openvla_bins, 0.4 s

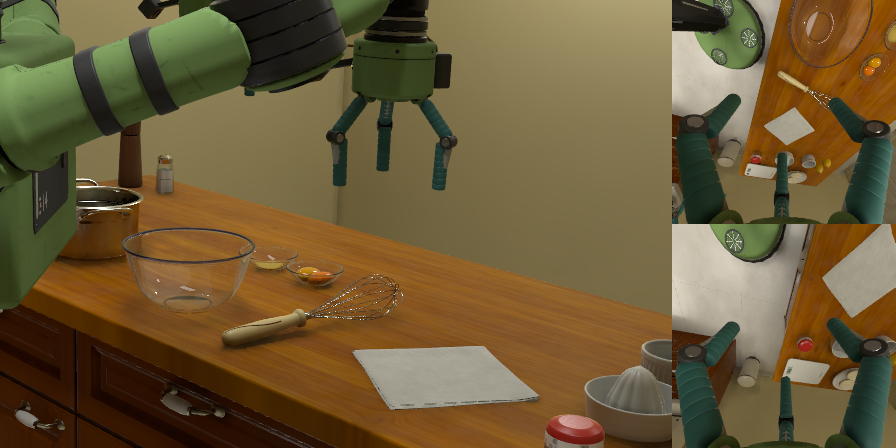R 53 -43 1131, -5 97 24, -3 -24 97, 102. L -166 -174 1460, -1 97 23, -7 -23 97, 102. Camera 1433, 5 -97 -24

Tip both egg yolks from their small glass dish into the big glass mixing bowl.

128 128 128 128 128 128 255 168 161 203 136 102 114 255
